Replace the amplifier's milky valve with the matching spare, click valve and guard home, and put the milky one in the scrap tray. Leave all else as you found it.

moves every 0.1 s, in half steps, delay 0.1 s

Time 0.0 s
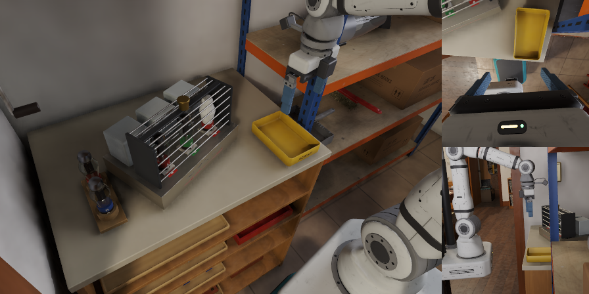C546 R548607392501600500575500566110e584523311

hold
R486494492503498503500
R463486480506494507500
R437476464510490511500
R421470457515488515500
R412466451516486518500
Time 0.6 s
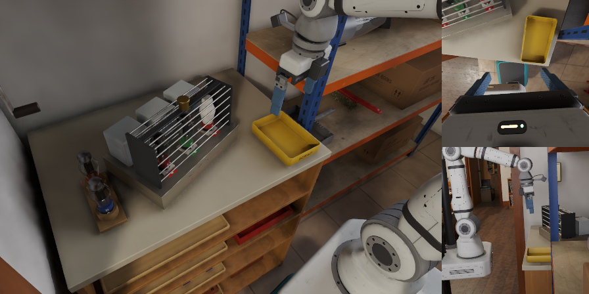C546 R539604387495600505571500570110e586523307

R409466449515484520500
R406466450514484519500
R409466449514486519500
R423470456512488518500
R441478466509490515500
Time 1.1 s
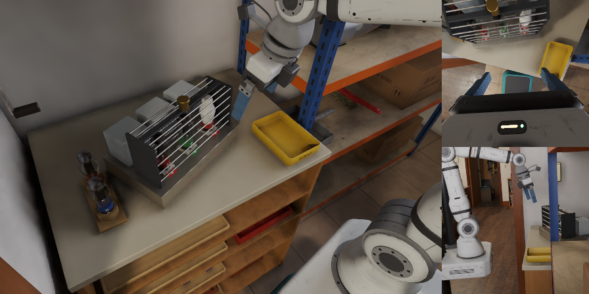C546 R515595375478596518562500579110e595524302

R462486481505494509500
R483494493
hold
hold
hold
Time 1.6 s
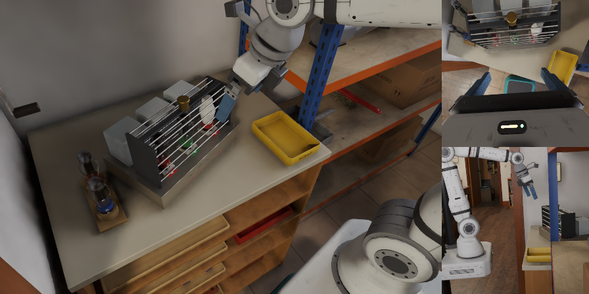C546 R509593371473594520559500581110e597524303

hold
hold
R478506516500500500460
R453512534500500500460
R429520552500500500460
R420522559502500501460
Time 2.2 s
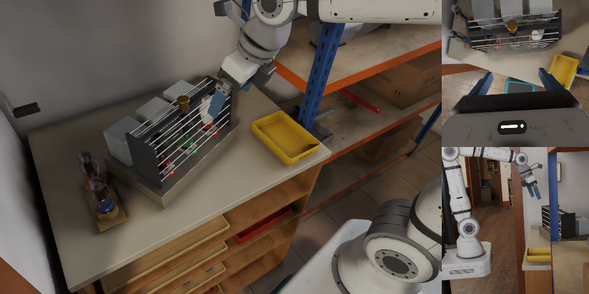C546 R503595376473594520559500581096e593523306

R415522561502500501461
R417522560
R433518549
R453512534
R475504517
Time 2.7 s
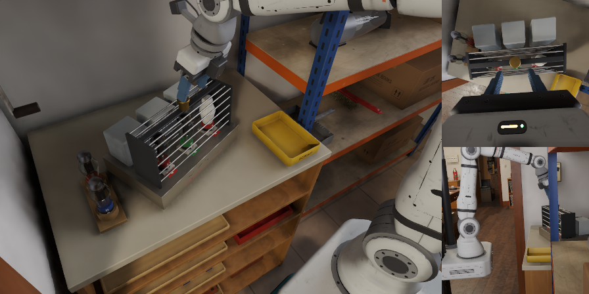C546 R483600390473594520559500581052e572523322

hold
hold
hold
hold
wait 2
R493526506
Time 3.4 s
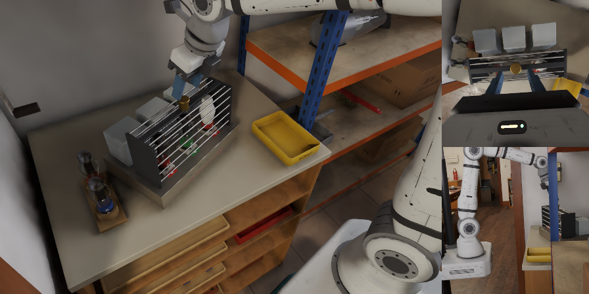C546 R481600392472594520559500581052e569524325

R486550511
R484558513
R487544510500500500460
R493526506500500500460
R497512503500500500460
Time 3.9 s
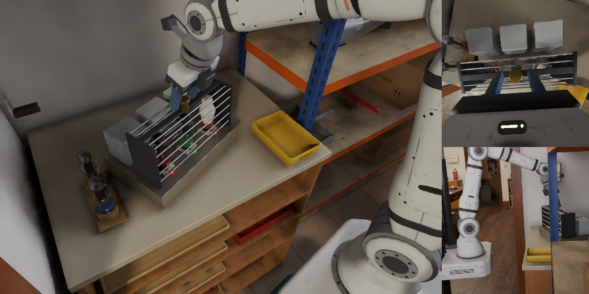C546 R478610394472594520559500581052e564525328

R500504500500500500460
R500500500500500500461
hold
hold
R500498500
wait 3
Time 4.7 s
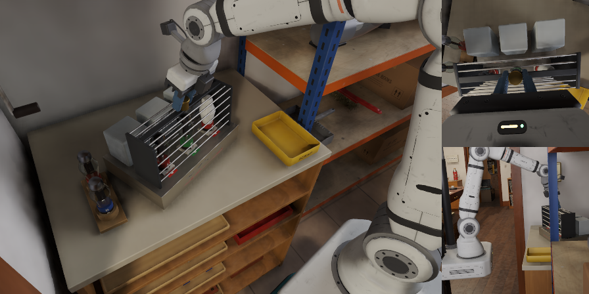C546 R478612394473594520559500581029e563525329

hold
hold
R500496500
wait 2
R500486500
R500474500
R500456500
R503448499
R500426500
R503406499
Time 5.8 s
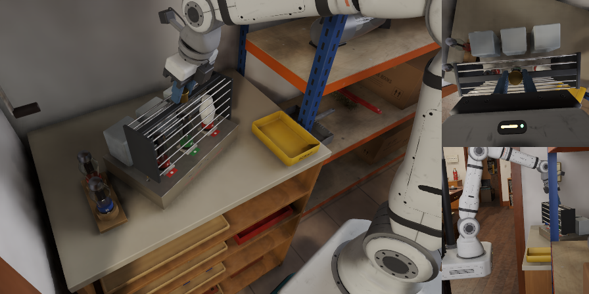C546 R478605394473594520559500581029e565525328

R506396496
R515400491
R539424476
R563456460
R573504453
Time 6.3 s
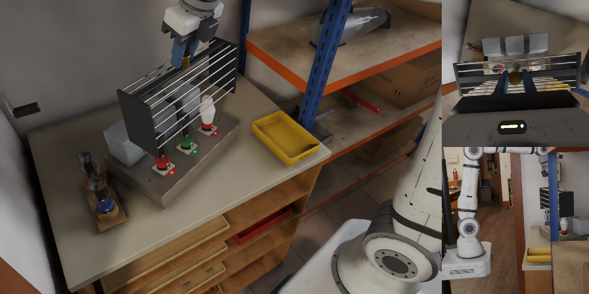C546 R481582392473594520559500581029e571523323

R570544459
R563574466
R558580473
R554584476
R551586478
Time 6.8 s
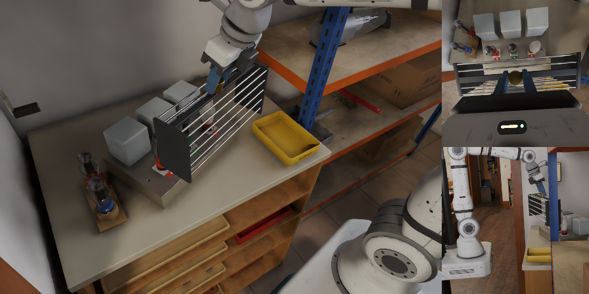C546 R499593382472594520559500581029e586523312

R541588481
R528586486
R514574493
R505554498
R500526500
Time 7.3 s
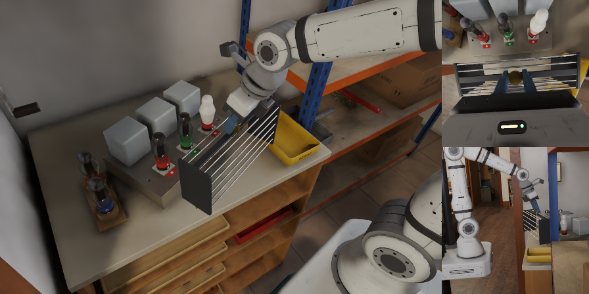C546 R508616378472594520559500581029e587523310

hold
R501496498
hold
hold
hold
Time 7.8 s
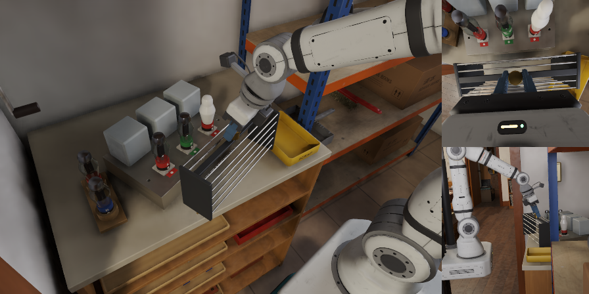C546 R508620378472594520559500581029e586523311

hold
R499506502
R499514502
R497518503498500499500
R494512504497500497500
R487506510495500491500
R484506513490500487500
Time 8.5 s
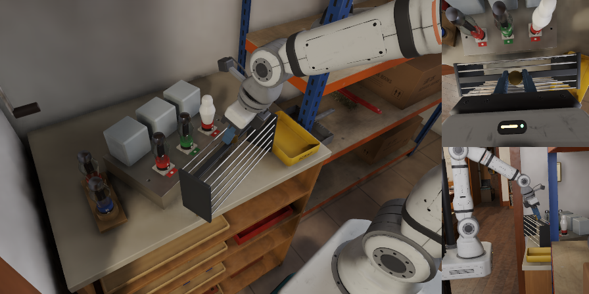C546 R507623379473594519559500581029e583522314

R480506515489500484500
R481508514489500484500
R481508514489500484500
R481510514489500484500
R482510512490500487500
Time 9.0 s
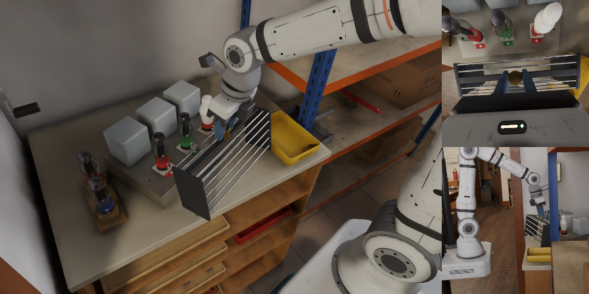C546 R502624382486598510559500581029e573523322

R484508511492500488500
R491506505
hold
R501504498500500500500
hold
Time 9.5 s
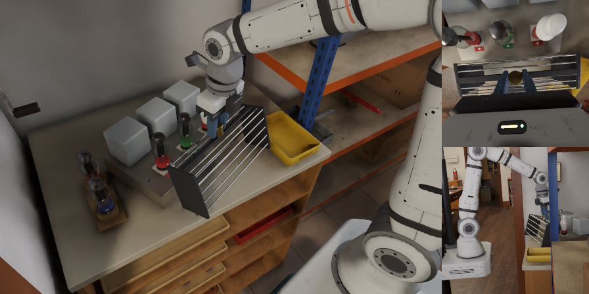C546 R499625385493600505559500581029e566525328

R500498500500500500500
hold
R500498500
hold
R500500500500500500515
R500500500500500500511
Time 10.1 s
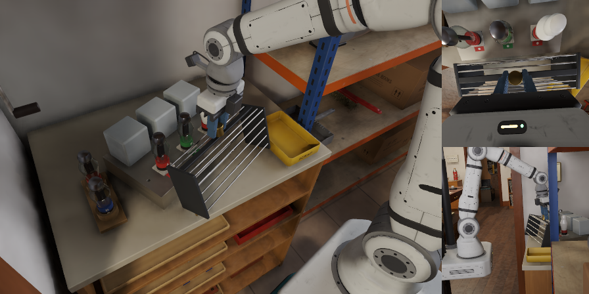C546 R499625385493600505559500581029e566525328

hold
hold
hold
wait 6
R501502498
hold
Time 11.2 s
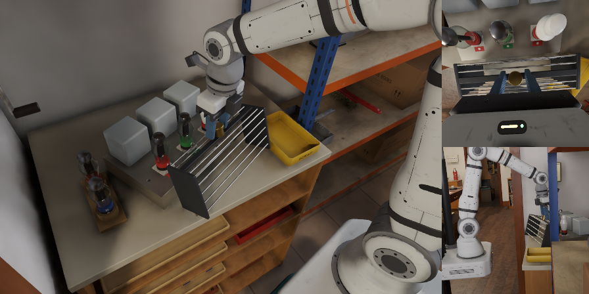C546 R499625385493600505559500581040e566525328

R500500500
hold
R500498500498500499526
R502480501500500500500
R504458506502500501500
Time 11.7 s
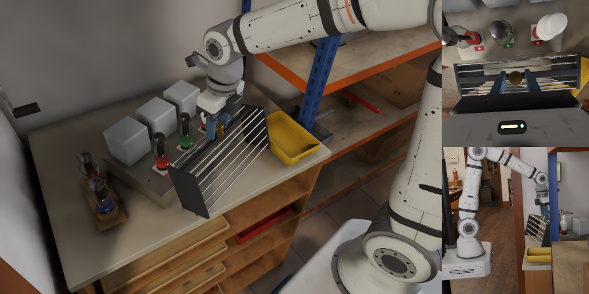C546 R499625385494600504559500581042e566525328

R509448534509500510500
R508456571515500520500
R499482593517500525500
R485508596516500524500
R476524581514500519500
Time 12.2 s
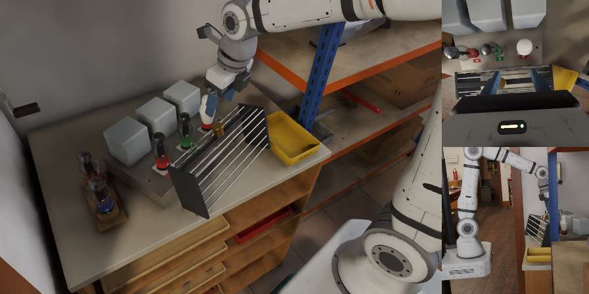C546 R499616399480597514559501581066e570524327

R477526558510500511500
R485516529506500507500
R492508509503500503500
hold
hold
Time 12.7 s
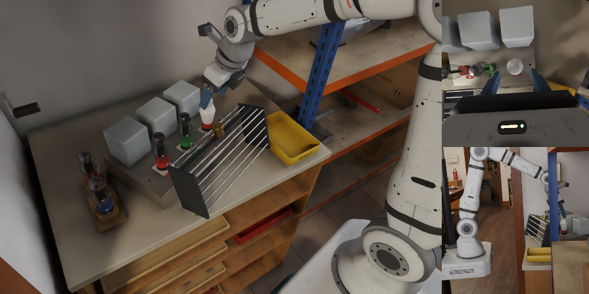C546 R495620410472594520559500581066e566526334

hold
hold
hold
R497516503
R491534507
R485550509
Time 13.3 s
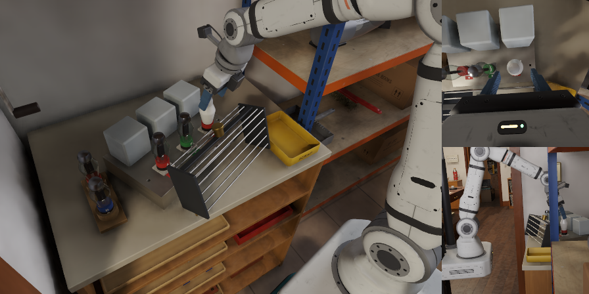C546 R495622410472594520559500581066e566526334

R485550509
R488542508
R491530507500500500460
R494518504500500500460
R497508501502500501460
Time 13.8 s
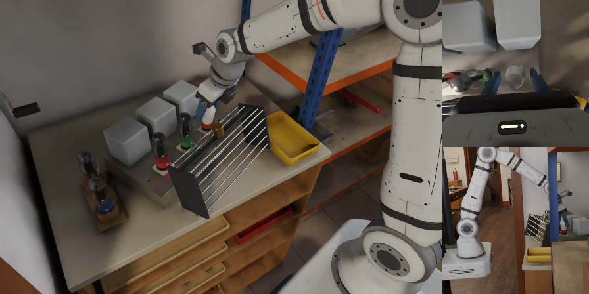C546 R492633412472594520559500581060e560529340

R500502500502500501460
R500500500500500500460
R500500500500500500490
R500500500500500500490
R500500500500500500490
